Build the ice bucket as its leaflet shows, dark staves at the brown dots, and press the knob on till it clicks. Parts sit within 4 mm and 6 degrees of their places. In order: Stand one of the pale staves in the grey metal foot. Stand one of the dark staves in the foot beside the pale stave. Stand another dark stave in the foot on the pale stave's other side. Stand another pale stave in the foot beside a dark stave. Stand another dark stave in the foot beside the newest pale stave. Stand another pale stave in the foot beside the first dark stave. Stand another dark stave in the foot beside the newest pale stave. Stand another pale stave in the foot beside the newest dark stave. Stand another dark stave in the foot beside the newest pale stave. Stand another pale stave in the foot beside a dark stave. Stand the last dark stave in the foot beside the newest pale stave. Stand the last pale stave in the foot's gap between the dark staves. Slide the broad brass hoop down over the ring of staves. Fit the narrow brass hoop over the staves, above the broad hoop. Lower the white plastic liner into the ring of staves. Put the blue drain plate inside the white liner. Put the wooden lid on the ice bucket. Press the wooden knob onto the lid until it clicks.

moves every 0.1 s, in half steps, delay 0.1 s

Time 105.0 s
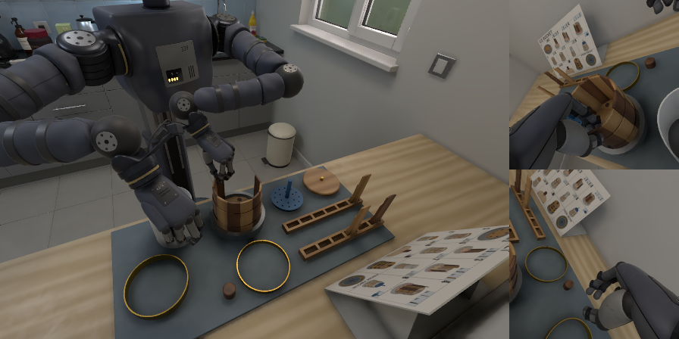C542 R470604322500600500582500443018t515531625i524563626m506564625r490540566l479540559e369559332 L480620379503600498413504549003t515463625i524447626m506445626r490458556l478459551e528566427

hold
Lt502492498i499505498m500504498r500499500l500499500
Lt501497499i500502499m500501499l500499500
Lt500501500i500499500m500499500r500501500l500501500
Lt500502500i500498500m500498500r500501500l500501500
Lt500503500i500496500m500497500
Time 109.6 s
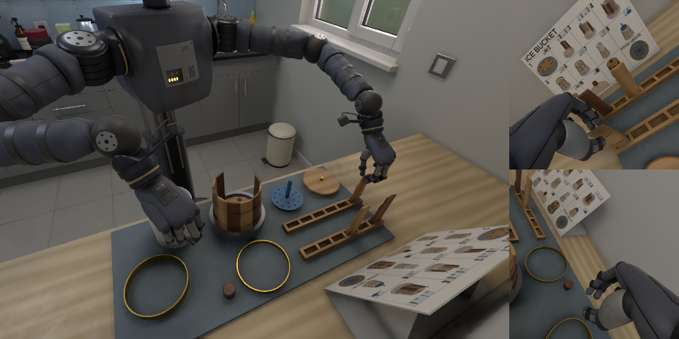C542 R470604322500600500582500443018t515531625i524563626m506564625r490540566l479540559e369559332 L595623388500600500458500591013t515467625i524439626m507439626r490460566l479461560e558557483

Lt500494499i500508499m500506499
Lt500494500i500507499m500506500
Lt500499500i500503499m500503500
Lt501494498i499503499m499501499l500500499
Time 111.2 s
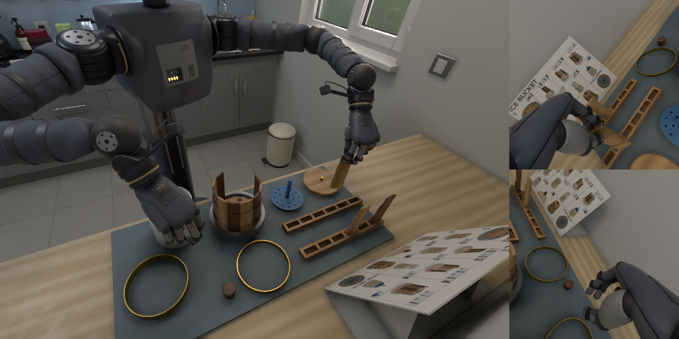C542 R470604322500600500582500443018t515531625i524563626m506564625r490540566l479540559e369559332 L571603387500600499499501600002t515463625i524447626m507444626r490459557l479460552e559551489

L388464499498554501500e501490494
L386466497498554501500e501494484
L386474497498552501500r499499499l500499499e500498477
L384488501500548503500e500502474
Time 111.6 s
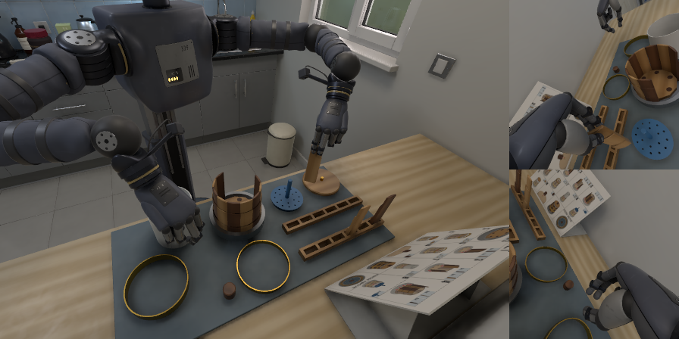C542 R470604322500600500582500443018t515531625i524563626m506564625r490540566l479540559e369559332 L547596386500600497537503593002t515463625i524447626m507444626r490459557l478459552e559549489

L387512504500536503500
L391532506501520502500
L396548507501508502500
L405556508
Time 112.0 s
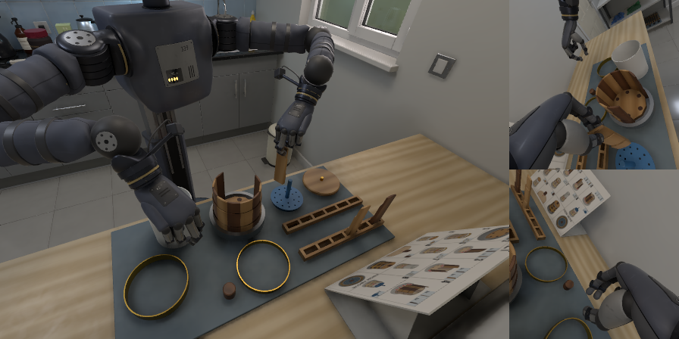C542 R470604322500600500582500443018t515531625i524563626m506564625r490540566l479540559e369559332 L523600387499600498557502582002t515463625i524446626m507444626r490458556l478458551e559551484

L421554506
L443546501e498510481
L467532500
L489516499
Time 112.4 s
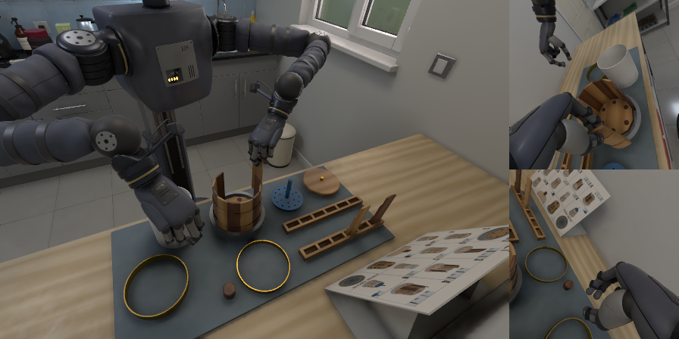C542 R470604322500600500582500443018t515531625i524563626m506564625r490540566l479540559e369559332 L507610388498600498557503582002t515463625i524446626m507444626r490458556l478458551e558554479

L497506500
hold
hold
L493504488500494500500
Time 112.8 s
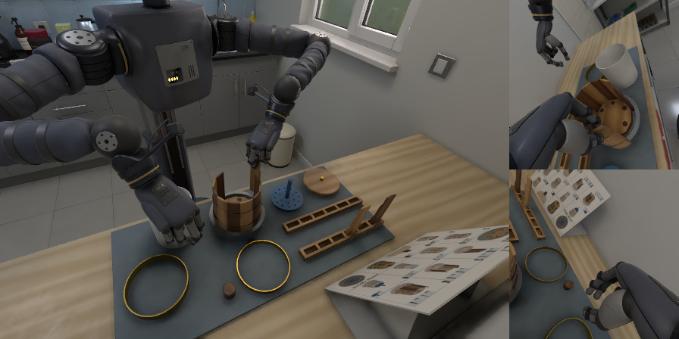C542 R470604322500600500582500443018t515531625i524563626m506564625r490540566l479540559e369559332 L507612388498600498557503582002t515463625i524446626m507444626r490458556l478458551e558555478

L486508478503486500500
L484508477503486500500
L488506479501490502500
L493508488500494500500
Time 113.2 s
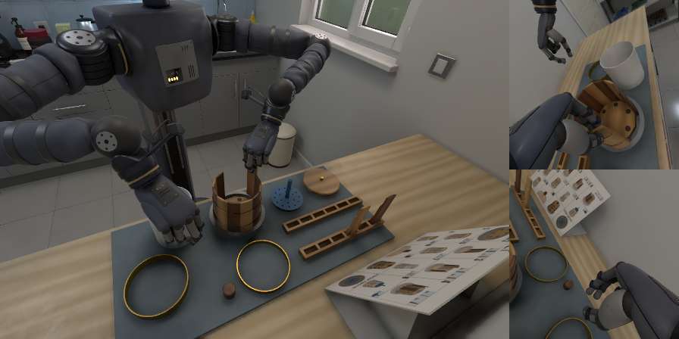C542 R470604322500600500582500443018t515531625i524563626m506564625r490540566l479540559e369559332 L504613384498600499550502586002t515463625i524446626m507444626r490458556l478458551e557555474

L498508497500496500500
L498506501
hold
L500500500t503489497r500499500
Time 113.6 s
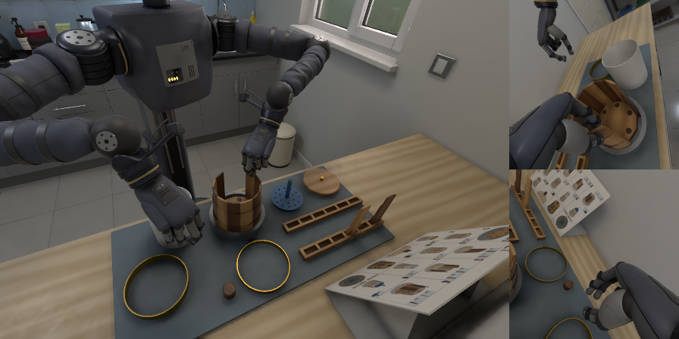C542 R470604322500600500582500443018t515531625i524563626m506564625r490540566l479540559e369559332 L503615383498600499548502588002t515463625i524446626m507444626r490458556l478458551e557556472

hold
L500500500
L500508500
L500518500502502499500
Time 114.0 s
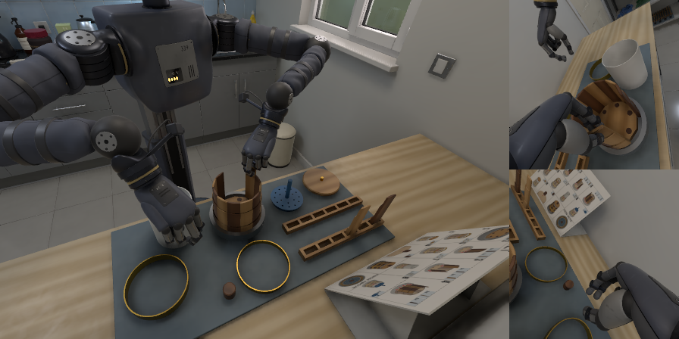C542 R470604322500600500582500443018t515531625i524563626m506564625r490540566l479540559e369559332 L503615383498600499548502588002t515463625i524446626m507444626r490457556l478458551e557556472

L500526500
L500532503
L501522502
hold
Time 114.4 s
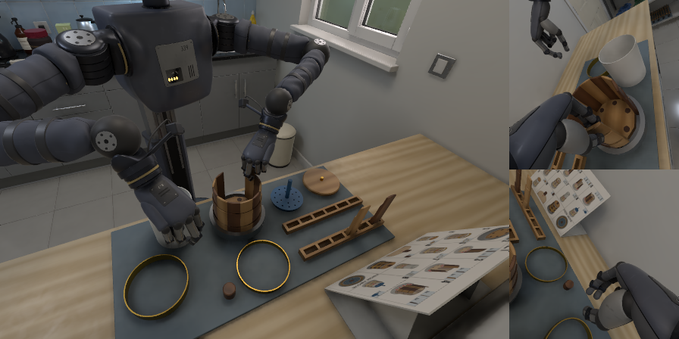C542 R470604322500600500582500443018t515531625i524563626m506564625r490540566l479540559e369559332 L503620383498600500549501587002t516463625i524446626m506445625r490457556l478458551e557559471

hold
hold
L498500501
L500496500501500502500
hold
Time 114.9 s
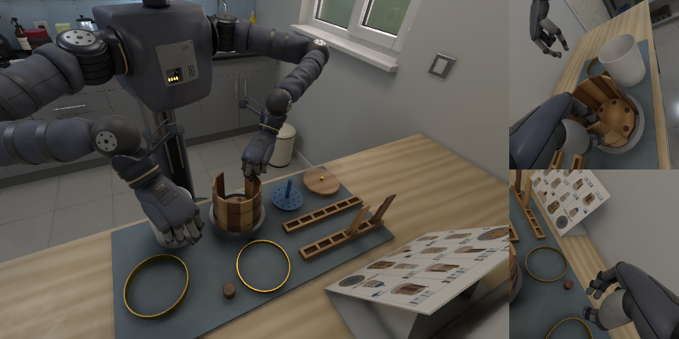C542 R470604322500600500582500443018t515531625i524563626m506564625r490540566l479540559e369559332 L503620383498600500549501587002t516463625i524446626m506445625r490457556l478458551e556559471

L504500499504500502500
hold
Lt501489496m500504498
L500500500
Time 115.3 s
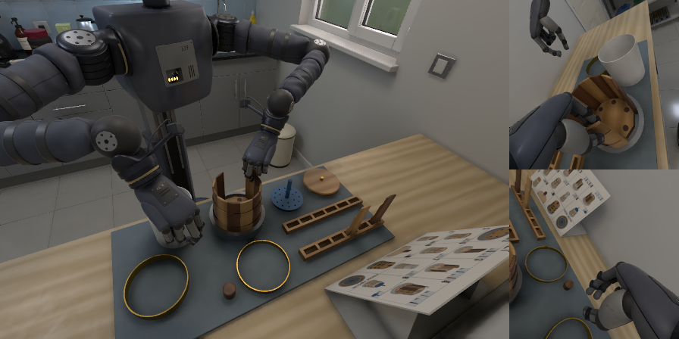C542 R470604322500600500582500443018t515531625i524563626m506564625r490540566l479540559e369559332 L504620383497600502549500587002t516463625i524446626m507445625r490457556l478458551e556559471

hold
hold
L500498500498504501500
L502498499497504502500
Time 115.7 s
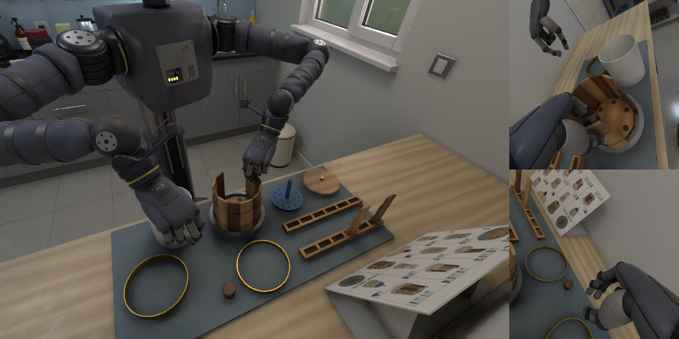C542 R470604322500600500582500443018t515531625i524563626m506564625r490540566l479540559e369559332 L504620383497600502549500587002t516463625i524446626m507445625r490457556l478458551e556559471

L502506499
L501516502
L500524503500502500500
L500532503e498512497
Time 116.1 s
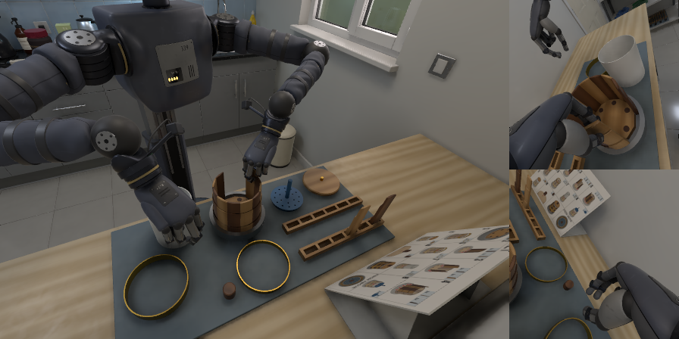C542 R470604322500600500582500443018t515531625i524563626m506564625r490540566l479540559e369559332 L504621382496600500551502586002t515463625i524446626m507445625r490457556l478458551e556560472

L500528503e499508498
Le499508498
L504526505
hold
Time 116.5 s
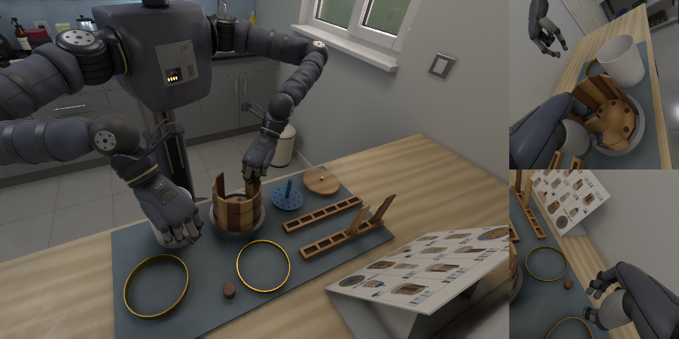C542 R469604322500600500582500443018t515531625i524563626m506564625r490540566l479540559e369559332 L503622382496600499551503586002t515460624i525444627m507442626r490457556l478458551e556560471

L505522506t501493498
L503508508
L502494506
L501488502
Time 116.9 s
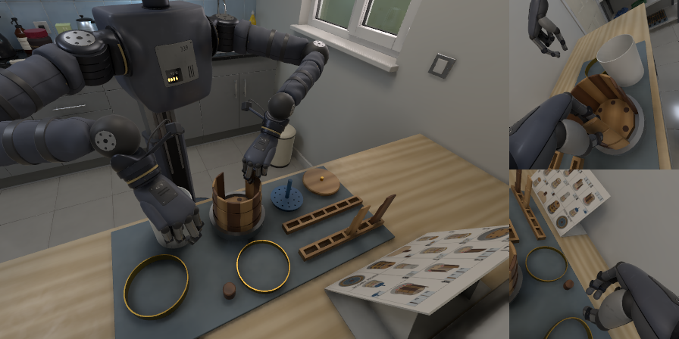C542 R470604322500600500582500443018t515531625i524563626m506564625r490540566l479540559e369559332 L504621382496600500551502586002t515461624i525444627m507443626r490457556l478458551e556560471

L500488500
L498492501i498506498m499505498
hold
hold
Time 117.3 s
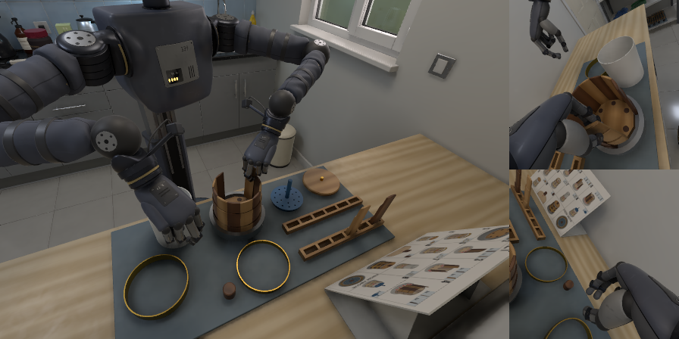C542 R470604322500600500582500443018t515531625i524563626m506564625r490540566l479540559e369559332 L504619383496600501551502586002t515462624i524445627m507444626r490457556l478458551e557559472

hold
L502502499503498498500
L502502499505496496500
L500502500506496495500
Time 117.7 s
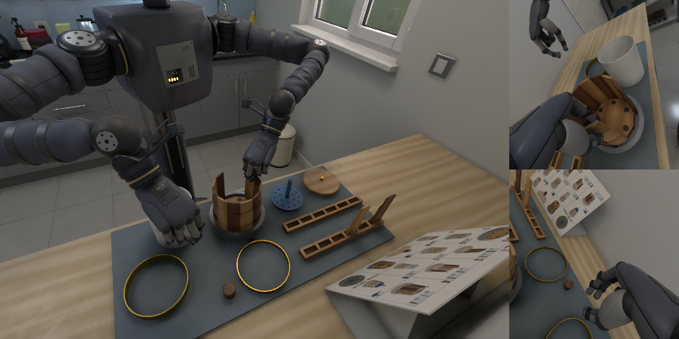C542 R470604322500600500582500443018t515531625i524563626m506564625r490540566l479540559e369559332 L504620382497600502550500586002t515462624i524445627m507444626r490457556l478458551e556559471

L498502501505498496500
L500502500
hold
hold
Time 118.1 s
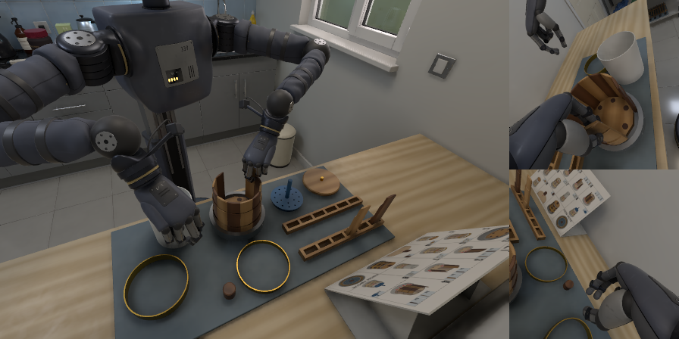C542 R470604322500600500582500443018t515531625i524563626m506564625r490540566l479540559e369559332 L504620382499600504549497587002t515462624i524445627m507444626r490457556l478458551e556558469

hold
hold
L498500501502500499500
L498502501
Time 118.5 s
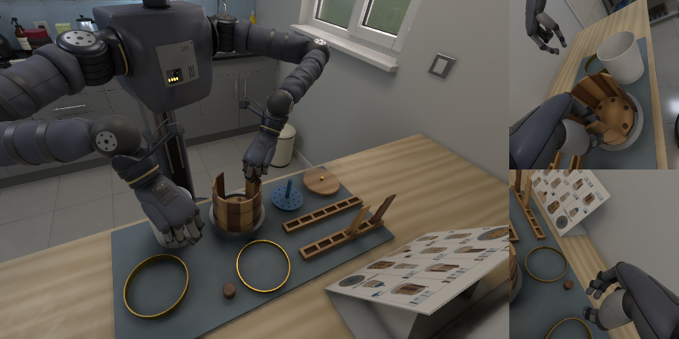C542 R470604322500600500582500443018t515531625i524563626m506564625r490540566l479540559e369559332 L504620383499600504549497587002t515462624i524445627m507444626r490457556l478458551e556558469

L498506501t501490497i499506498m499504498
L500510500
L500510500
L500510500
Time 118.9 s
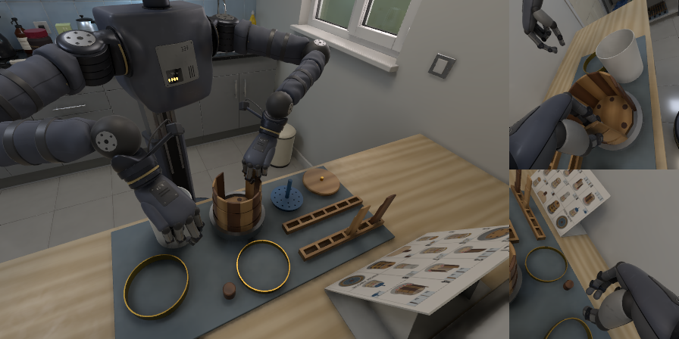C542 R470604322500600500582500443018t515531625i524563626m506564625r490540566l479540559e369559332 L504622383499600505549496587002t514462624i524445627m506443626r490457556l478458551e556559469

L498512501
L498512501
L500510500
L500510500
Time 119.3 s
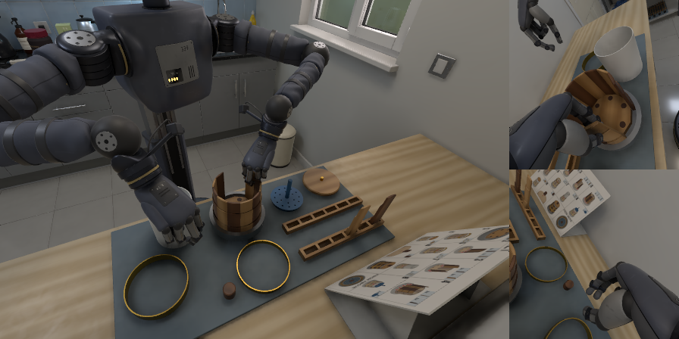C542 R470604322500600500582500443018t515531625i524563626m506564625r490540566l479540559e369559332 L504624383499600505549496587002t514462624i524445627m506443626r490457556l478458551e556560469

hold
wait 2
Lt501495498i499503499m500502499
L501500502t500501500i500501500m500501500
Lt500502500i500498500m500499500
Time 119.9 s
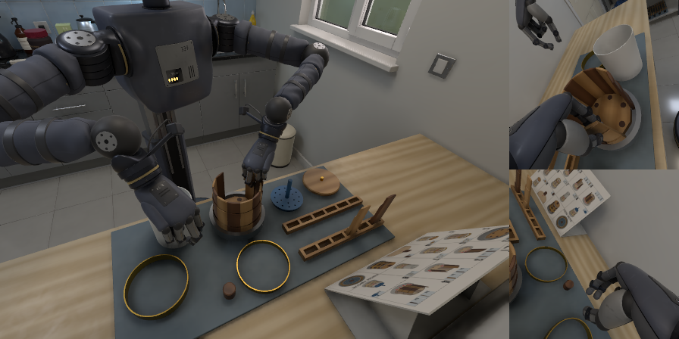C542 R470604322500600500582500443018t515531625i524563626m506564625r490540566l479540559e369559332 L504625383499600505549496587003t514462624i524445627m506443626r490457556l478458551e556561469

L500500500t500502500i500497500m500497500
Lt500503500i500495500m500495500
Lt500506500i499490500m500493500r500501502l500501501
Lt501505500i499493499m500496500r500503503l501502505
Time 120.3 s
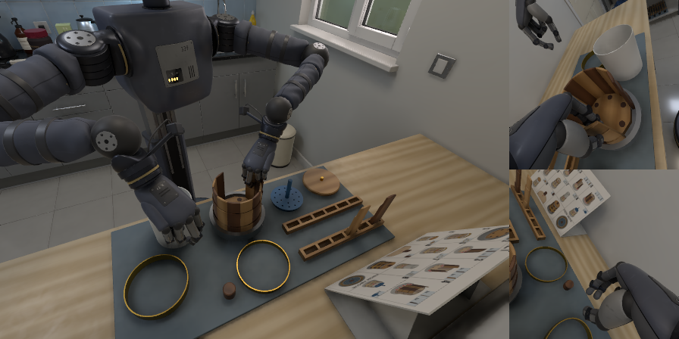C542 R470604322500600500582500443018t515531625i524563626m506564625r490540566l479540559e369559332 L504625383499600505549496587008t514465624i524442627m506441626r490457556l478458551e556561469

Lt501503500i499496499r500502506l500501503
Li500500499m500500499r500501504l501502506
hold
L500486500r500500503
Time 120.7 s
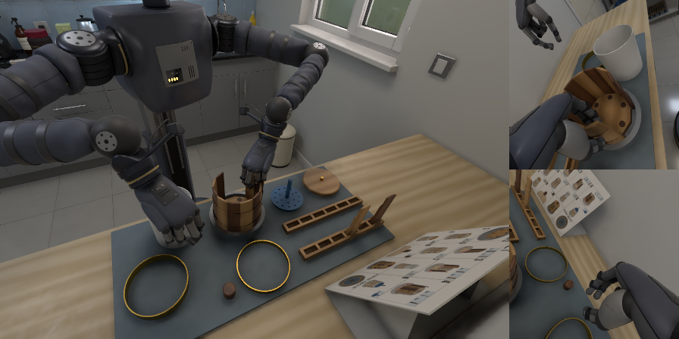C542 R470604322500600500582500443018t515531625i524563626m506564625r490540566l479540559e369559332 L504625383499600505549496587018t515470624i523436626m506437626r490460561l478460555e556561469

L500464500l500500502e503476500
L500448500r500500502e504466502
L501446502r500500502
L514458499500496500500r500500502
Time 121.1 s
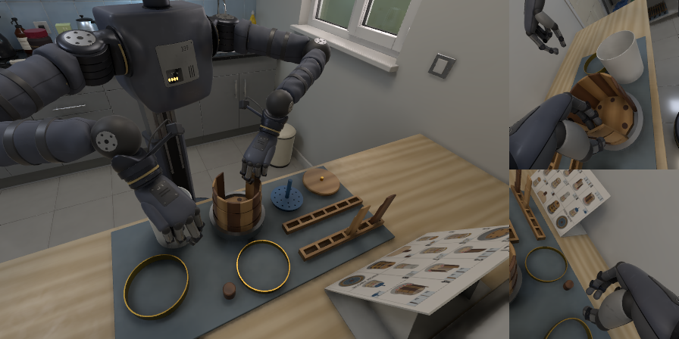C542 R470604322500600500582500443018t515531625i524563626m506564625r490540566l479540559e369559332 L504619383499600505549496587018t515470624i524436625m506437625r490460564l478461559e556557469

L535472496500488500500
L562484492498482501500
L589488487498476501500
L606490484500470500500
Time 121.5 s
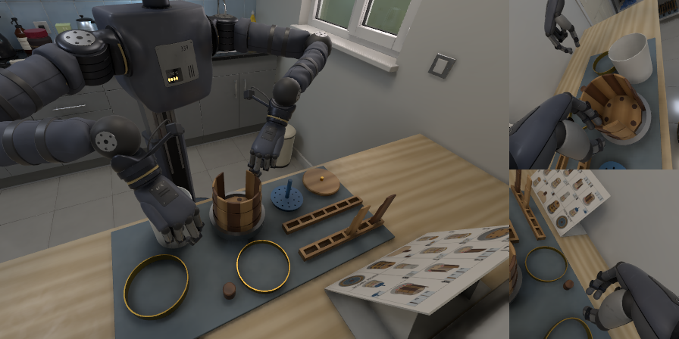C542 R470604322500600500582500443018t515531625i524563626m506564625r490540566l479540559e369559332 L511612382499600504542497590018t515470624i524436625m506437625r490460566l478461559e557554472

L613492483499466498500e504490522
L616494483497466500500e503490518
L616496483498468497500
L615498482498468497500
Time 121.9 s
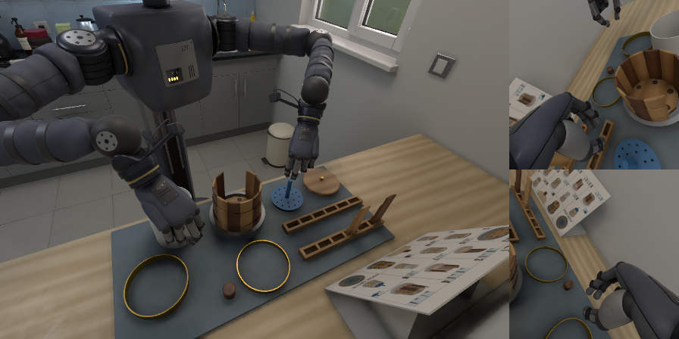C542 R470604322500600500582500443018t515531625i524563626m506564625r490540566l479540559e369559332 L535610378498600503520498598018t515470624i524436625m506437625r490460566l478461559e558552477

L614500480499466498500
L614504480499466498500
L614504480498468497500e497502480
L615504482498468497500e495500474
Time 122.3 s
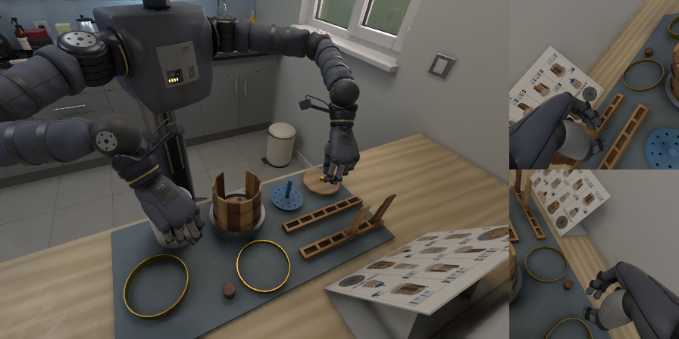C542 R470604322500600500582500443018t515531625i524563626m506564625r490540566l479540559e369560332 L560610374498600502495498600018t515470624i524436625m506437625r490460566l478461559e558553476

L615504479499466498500e491504462
L615506479499466498500e488506449
L611510480499468496500
L602510482499474496500
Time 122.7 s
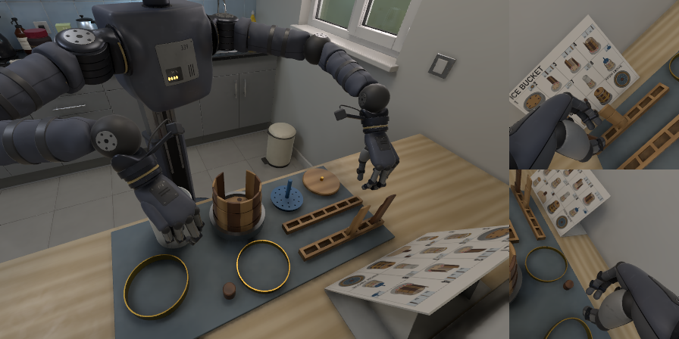C542 R470604322500600500582500443018t515531625i524563626m506564625r490540566l479540559e369559332 L586611370498600500471499596018t515470624i524436625m506437625r490460566l478461559e556554468

L583512483499484496500
L554512488500492497500
L526510495
L509506498
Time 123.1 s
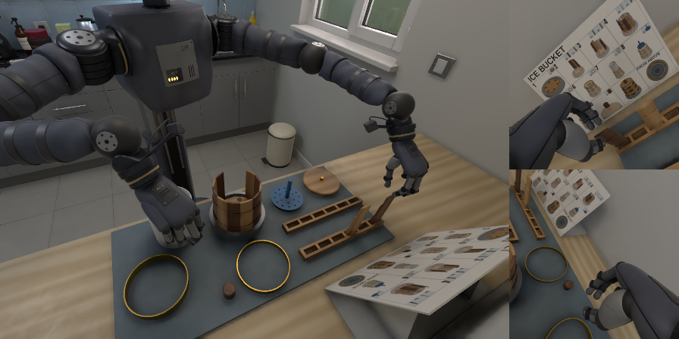C542 R470604322500600500582500443018t515531625i524563626m506564625r490540566l479540559e369559332 L604614367499600500458500591018t515470624i524436625m506437625r490460566l478461559e551558454

L502502499499500498500
hold
hold
hold
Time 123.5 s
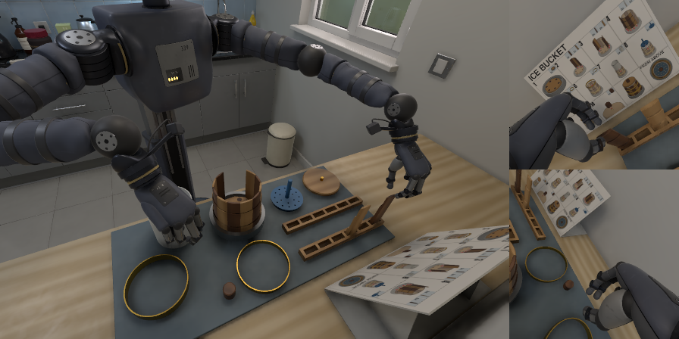C542 R470604322500600500582500443018t515531625i524563626m506564625r490540566l479540559e369559332 L605614366500600500458500591018t515470624i524436625m506437625r490460566l478461559e550558453

L500518500
L498536501
L498542501
L500534500t500496500i500504500m500503500
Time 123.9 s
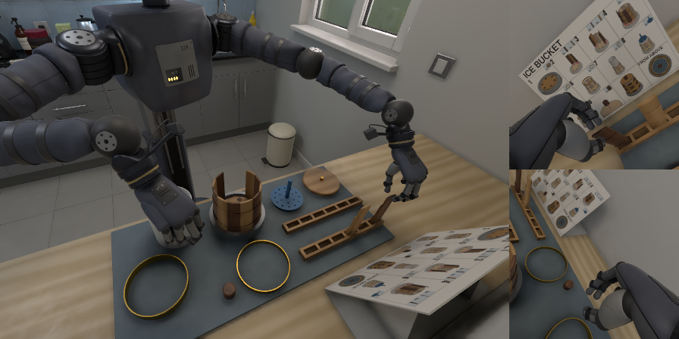C542 R470604322500600500582500443018t515531625i524563626m506564625r490540566l479540559e369559332 L605618366500600500458500591018t515470624i524436625m506437625r490460566l478461559e549560452

L499520498500502500500t500495500i500505500m500504500
L499506498t500495500i500505500m500504500
Lt500495500i500506500m500504500
Lt500495500i500505500m500504500
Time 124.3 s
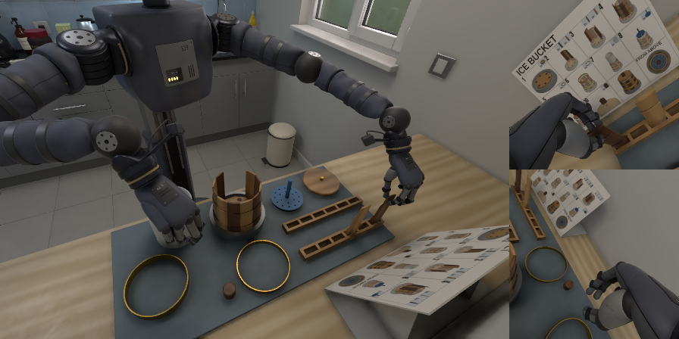C542 R470604322500600500582500443018t515531625i524563626m506564625r490540566l479540559e369559332 L604623366500600500458500591009t515465624i524441626m506441625r490460566l478461559e548563451

Lt500495500i500506500m500504500
Lt500500499i500502500m500505500
L501500502t500496499i499503499m500501500
Lt501491497i499504498m500502498r500500498l501500498
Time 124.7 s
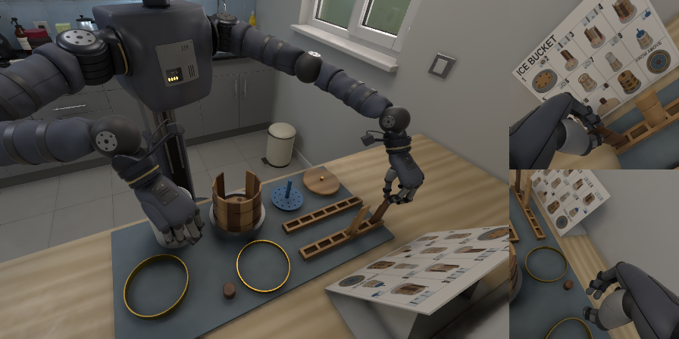C542 R470604322500600500582500443018t515531625i524563626m506564625r490540566l479540559e369559332 L605623366500600500458500591004t515464625i524445626m506444626r490460566l478461559e548563451

Lt501488496r500500497
L500496500i499505498m500503498l501499497
L500478500t501490497m500504498r500500497
L498458501m500505498r500500497l501500498
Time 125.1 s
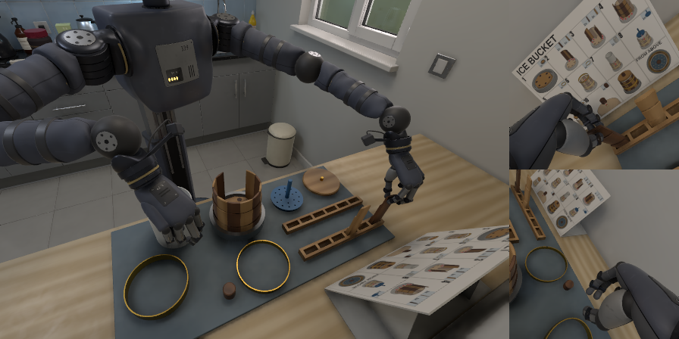C542 R470604322500600500582500443018t515531625i524563626m506564625r490540566l479540559e369559332 L605623366500600500458500591003t515462624i524445626m506443625r490460563l479460557e548563451

L488450504500502500500l500500498
L473454508500504500500r500500497l500500498e523470546
L449458516500508500500e530464565
L426460525498512501500r500499497l500499498e531464582
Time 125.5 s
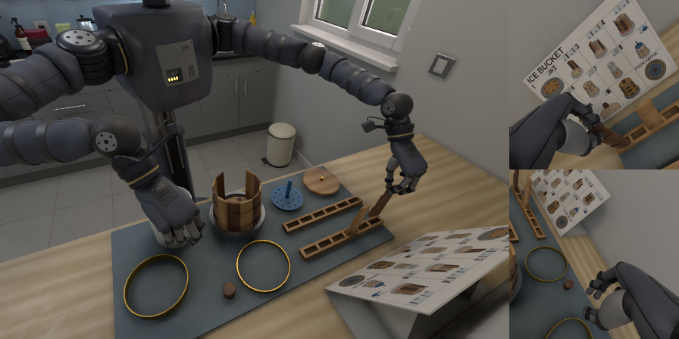C542 R470604322500600501582500443018t515531625i524563626m506564625r490540566l479540559e369559332 L601613367501600500460500592003t515462624i524445626m507443625r490460560l479460554e552558457

L405460534498514501500
L391460539500516500500
L384462539500518500500r500499498l500499498
L381464539500518503500e508474562
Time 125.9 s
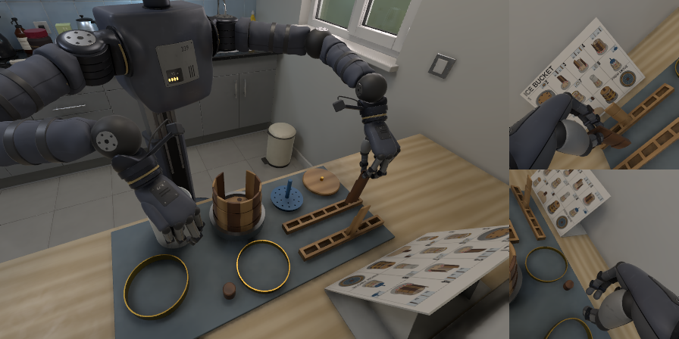C542 R470604322500600500582500443018t515531625i524563626m506564625r490540566l479540559e369559332 L580604375501600499470501596003t515462624i524445626m507443625r490459558l478459553e558550475

L382466541500516503500e504476555
L382468541498516501500t502491497r499498499e501478544
L383470542500518500500
L383472542501518502500
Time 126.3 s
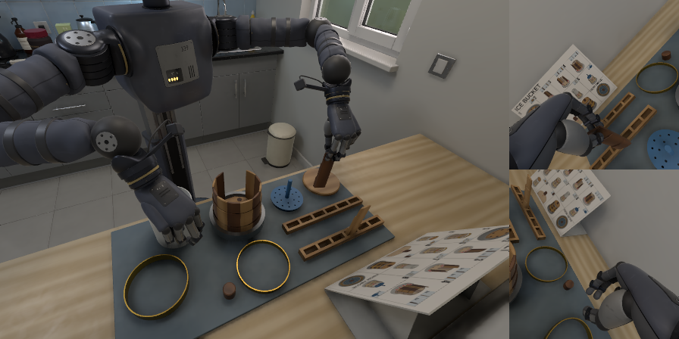C542 R470604322500600501582501443018t515531625i524563626m506564625r490540566l479540559e369559332 L554598383501600498482503598003t515462624i524445626m507443625r490457556l478458551e559545487

L381484539500518503500
L380500535501516502500
L380520525501516502500e501500484
L381536513500518500500
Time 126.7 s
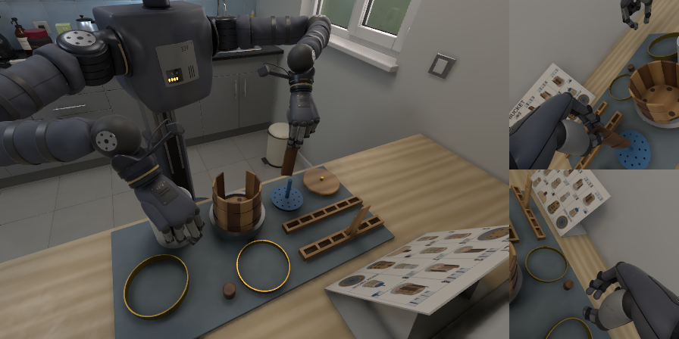C542 R470604322500600500582500443018t515531625i524563626m506564625r490540566l479540559e369559332 L529595392501600498494502600003t515462624i524445626m507444625r490457556l478458551e559544492

L382546505498518501500
L386552500500516503500
L405550498501512502500
L425546498500506500500
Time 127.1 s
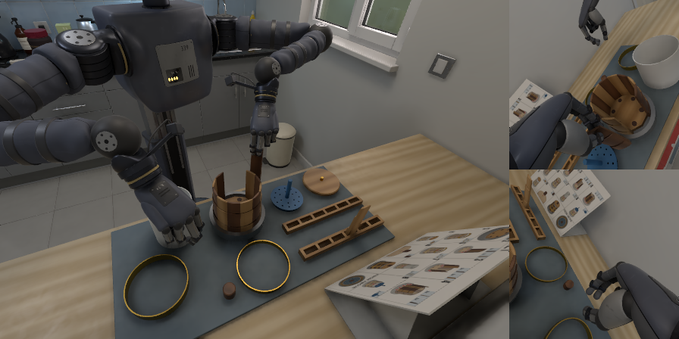C542 R470604322500600500582500443018t515531625i524563626m506564625r490540566l479540559e369559332 L504606393500600497507503600003t515462624i524445626m507444625r490457556l478458551e559548482

L454532496
L480516498
L496506498
L500502500
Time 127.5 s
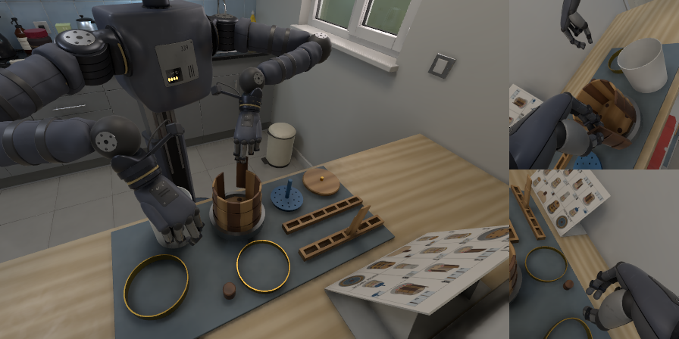C542 R470604322500600500582500443018t515531625i524563626m506564625r490540566l479540559e369559332 L496612392500600497508503600003t515462624i524445626m507444625r490457556l478458551e557554473

hold
hold
L497504487500498500500
L494508476499494498500e491502469
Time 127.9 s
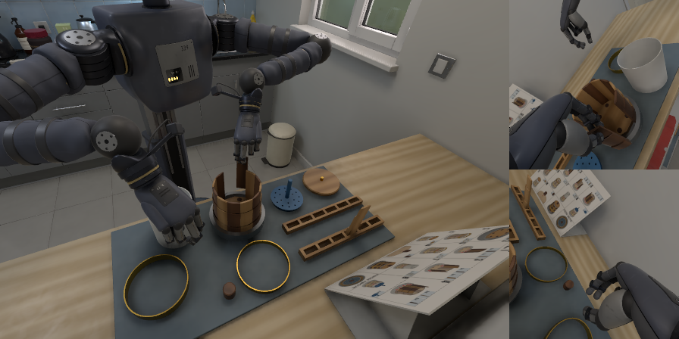C542 R470604322500600500582500443018t515531625i524563626m506564625r490540566l479540559e369559332 L496612392500600497508503600003t515462624i524445626m507444625r490457556l478458551e557555473

L495508474499494498500
L496506478499494498500
L496508488
L499508496
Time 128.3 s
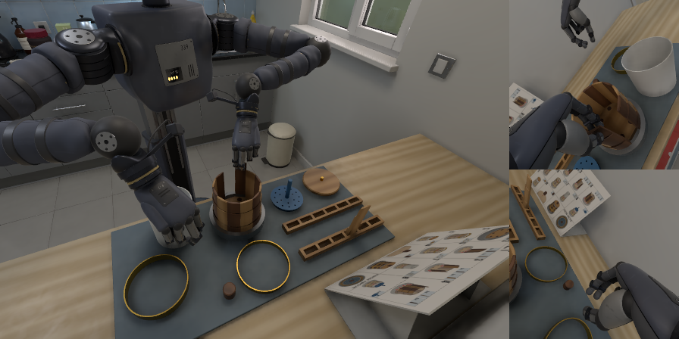C542 R470604322500600500582500443018t515531625i524563626m506564625r490540566l479540559e369559332 L494614386501600496504504600003t515462624i524445626m507444625r490457556l478458551e556556467

L500506500
hold
hold
L500500500
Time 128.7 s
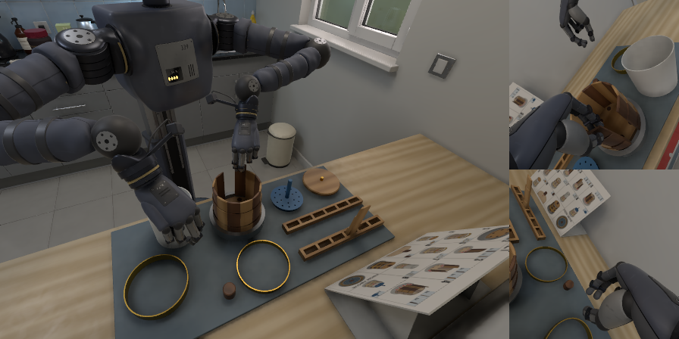C542 R470604322500600500582500443018t515531625i524563626m506564625r490540566l479540559e369559332 L495615386501600496503504600003t515462624i524445626m507444625r490457556l478458551e555557466

L500502500
L501510502
L501518502500498500500
L500524500
L500526500
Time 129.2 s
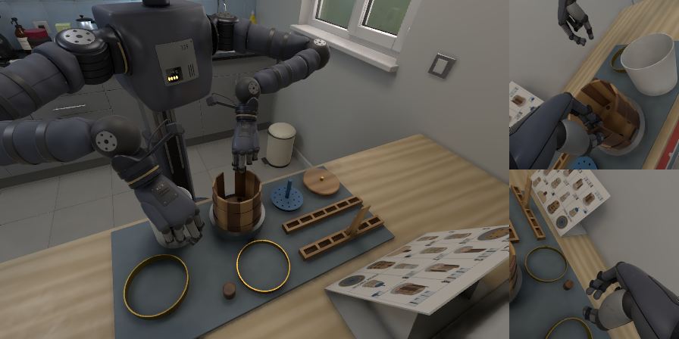C542 R470604322500600500582500443018t515531625i524563626m506564625r490540566l479540559e369559332 L495617386501600496503504600003t515462624i524445626m507444625r490457556l478458551e555558466

L500518500
hold
hold
L500500500 B500500500
